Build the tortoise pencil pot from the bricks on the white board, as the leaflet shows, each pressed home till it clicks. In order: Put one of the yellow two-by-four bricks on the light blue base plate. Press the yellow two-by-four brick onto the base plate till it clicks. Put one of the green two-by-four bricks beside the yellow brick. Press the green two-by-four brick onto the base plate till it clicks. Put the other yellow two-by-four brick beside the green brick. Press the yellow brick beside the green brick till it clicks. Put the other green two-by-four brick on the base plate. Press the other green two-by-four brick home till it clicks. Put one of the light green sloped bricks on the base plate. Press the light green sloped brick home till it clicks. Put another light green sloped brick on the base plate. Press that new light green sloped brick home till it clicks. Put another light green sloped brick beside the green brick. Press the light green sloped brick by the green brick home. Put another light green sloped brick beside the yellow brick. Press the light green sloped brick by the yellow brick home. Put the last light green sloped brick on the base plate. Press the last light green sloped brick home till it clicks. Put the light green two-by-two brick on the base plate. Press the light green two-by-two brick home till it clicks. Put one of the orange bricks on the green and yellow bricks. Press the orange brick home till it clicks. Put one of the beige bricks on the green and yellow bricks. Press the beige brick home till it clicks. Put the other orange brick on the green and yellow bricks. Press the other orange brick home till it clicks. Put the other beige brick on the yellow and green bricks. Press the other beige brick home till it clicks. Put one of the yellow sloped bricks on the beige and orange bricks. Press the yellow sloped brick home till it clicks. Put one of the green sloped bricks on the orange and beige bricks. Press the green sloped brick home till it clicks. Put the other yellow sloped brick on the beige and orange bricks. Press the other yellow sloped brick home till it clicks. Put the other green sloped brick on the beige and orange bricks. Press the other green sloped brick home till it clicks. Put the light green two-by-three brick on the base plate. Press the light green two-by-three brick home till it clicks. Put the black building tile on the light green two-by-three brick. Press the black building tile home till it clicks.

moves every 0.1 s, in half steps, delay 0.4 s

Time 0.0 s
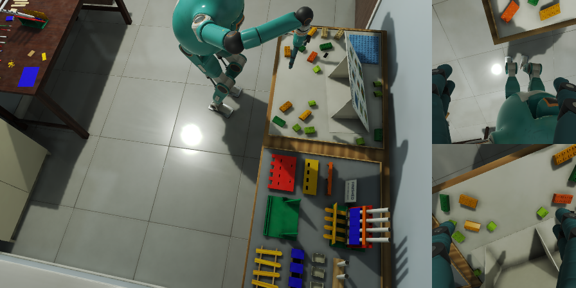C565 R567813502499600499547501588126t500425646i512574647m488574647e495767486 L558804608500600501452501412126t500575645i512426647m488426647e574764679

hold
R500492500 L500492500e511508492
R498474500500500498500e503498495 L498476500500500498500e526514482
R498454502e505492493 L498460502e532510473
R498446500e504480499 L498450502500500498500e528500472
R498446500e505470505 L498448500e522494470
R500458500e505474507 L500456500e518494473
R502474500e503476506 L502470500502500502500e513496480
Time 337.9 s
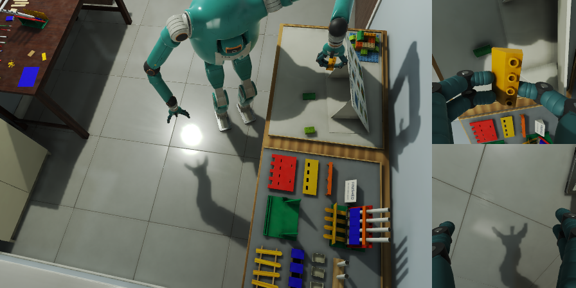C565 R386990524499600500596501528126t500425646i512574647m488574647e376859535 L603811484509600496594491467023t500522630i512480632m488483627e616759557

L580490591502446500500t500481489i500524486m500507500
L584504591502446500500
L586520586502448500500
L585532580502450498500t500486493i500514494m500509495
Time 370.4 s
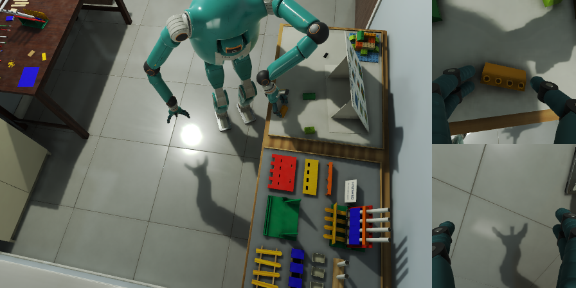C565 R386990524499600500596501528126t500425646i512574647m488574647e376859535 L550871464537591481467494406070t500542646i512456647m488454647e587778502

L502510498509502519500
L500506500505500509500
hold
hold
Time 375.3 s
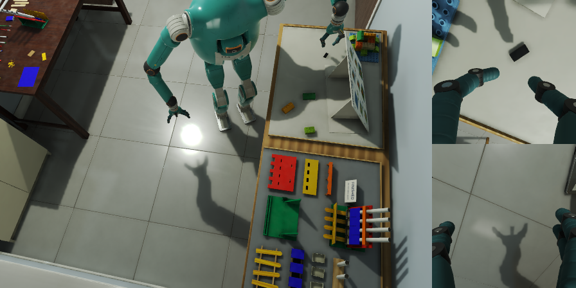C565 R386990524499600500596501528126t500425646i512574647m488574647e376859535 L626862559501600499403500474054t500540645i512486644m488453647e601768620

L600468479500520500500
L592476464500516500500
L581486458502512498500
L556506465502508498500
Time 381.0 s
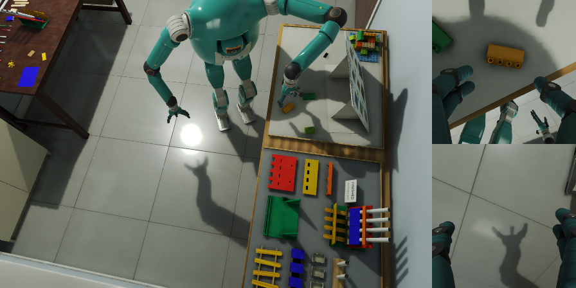C565 R386990524499600500596501528126t500425646i512574647m488574647e375859535 L556861470500600501427501431078t500548645i512452647m488453647e607781520

L502502500
L508512501500498498500e500498500
L514526500498496498500
L512536498
L508540499500498500500
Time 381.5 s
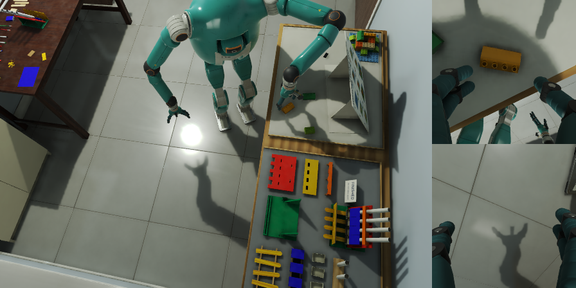C565 R386990524499600500596501528126t500425646i512574647m488574647e375859535 L555864469500600500427500431078t500548645i512452647m488453647e606782519

L502532500
L500522500
L500512500
hold
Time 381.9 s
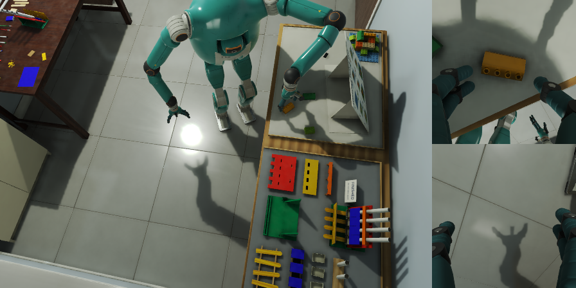C565 R386990524499600500596501528126t500425646i512574647m488574647e375859535 L557869469500600500429500430078t500548645i512452647m488453647e607784519

hold
Lt500492500i500508500
Li500519500
hold
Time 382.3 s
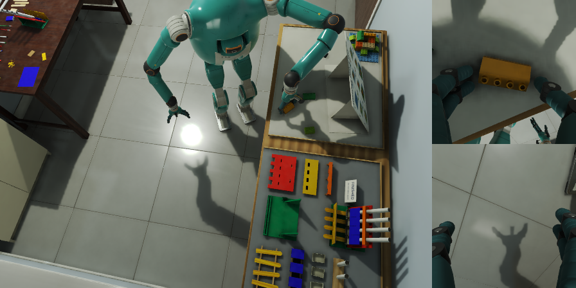C565 R386990524499600500596501528126t500425646i512574647m488574647e375859535 L558874469500600500429500430078t500548645i512452647m488453647e606787518

Li500517500
Lt500497500i500516499
Lt500495500i500517499
Lt500491500
Lt500487499
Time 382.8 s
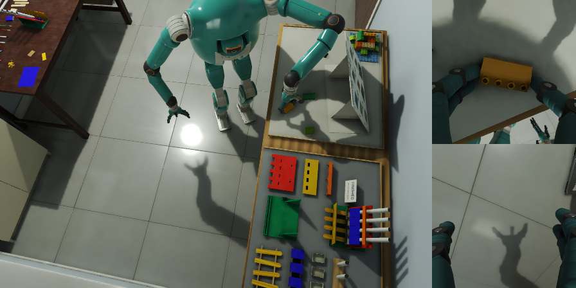C565 R386990524499600500596501528126t500425646i512574647m488574647e375859535 L558874469500600500429500430066t500542645i512465647m488453647e606787518

Lt500484498
Lt500481497
hold
hold
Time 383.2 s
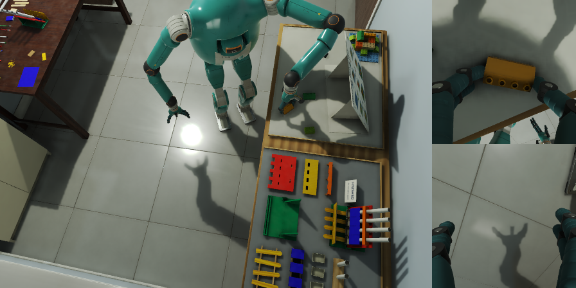C565 R386990524499600500596501528126t500425646i512574647m488574647e375859535 L558874469500600500429500430066t500544646i512469648m488453647e606787518

L502498502
L502490502
L500478500
L500472500
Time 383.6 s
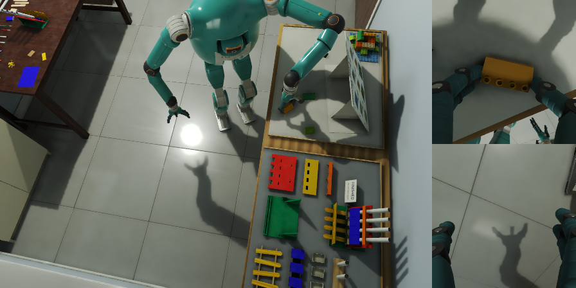C565 R386990524499600500596501528126t500425646i512574647m488574647e375859535 L557874469500600500429500430064t500541645i512467649m488453647e606786518

L500482500
L500494500
hold
hold
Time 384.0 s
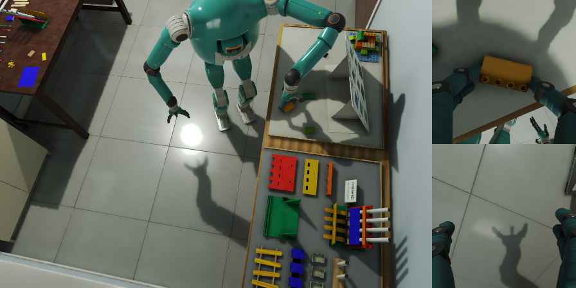C565 R386990524499600500596501528126t500425646i512574647m488574647e375859535 L558871469500600500429500430063t500539645i512465649m488453647e607785519

L506480511
L516464526
L533466548
L549482570e541474575
L556494581
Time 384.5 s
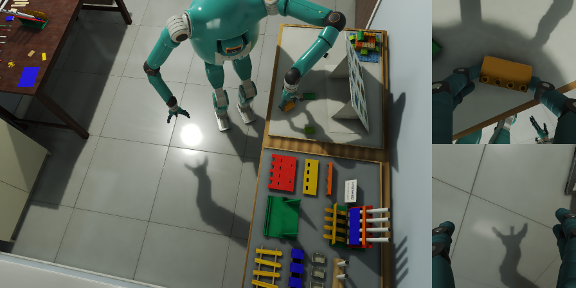C565 R386990524499600500596501528126t500425646i512574647m488574647e375859535 L558869469500600500429500430063t500539645i512465649m488453647e607784519

L557500583
L556504581
L556502579
L556502581500502500500
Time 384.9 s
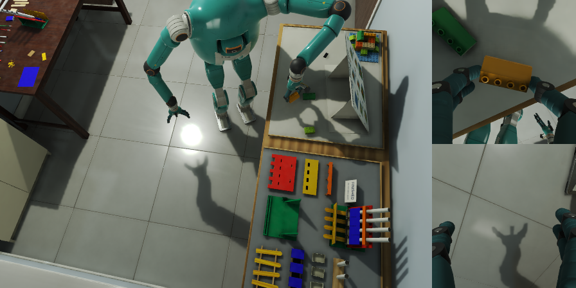C565 R386990524499600500596501528126t500425646i512574647m488574647e375859535 L566863480500600499429500430063t500539645i512465649m488453647e613779530

L556502581502506500500
L556504581502510498500
L556504579502516498500
L558502578502522498500
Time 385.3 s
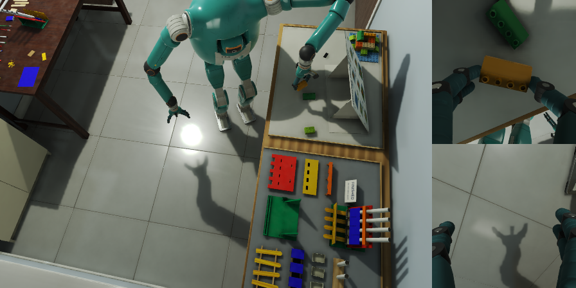C565 R386990524499600500596501528126t500425646i512574647m488574647e376859535 L578863498500600499429500430063t500539645i512465649m488453647e620777550

L558500578502524498500
L558500580500526498500
L560500578500530498500e469484602
L560498578502532498500
